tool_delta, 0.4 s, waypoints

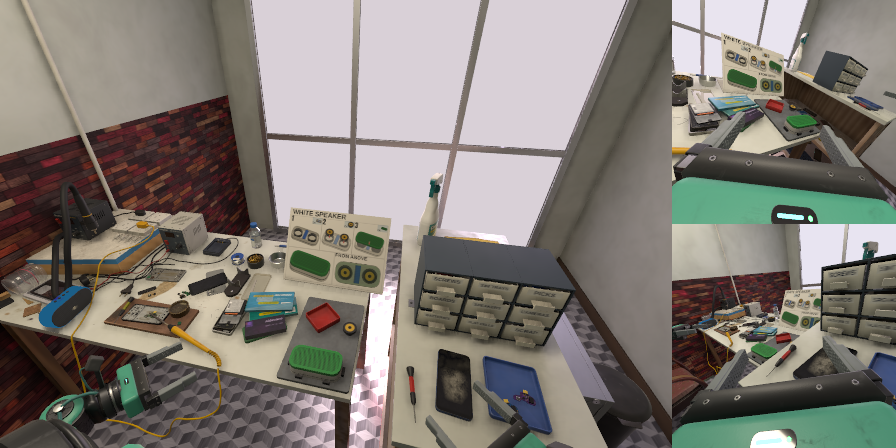R 218 556 285, -48 7 87, 87 -5 49, 110. L -358 634 425, 76 7 64, 65 -14 -75, 110. Base. Camera 813, 0 52 86, 100 0 0

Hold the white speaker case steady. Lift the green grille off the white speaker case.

R500499502500500500500 L499498499500500500500 B488602500
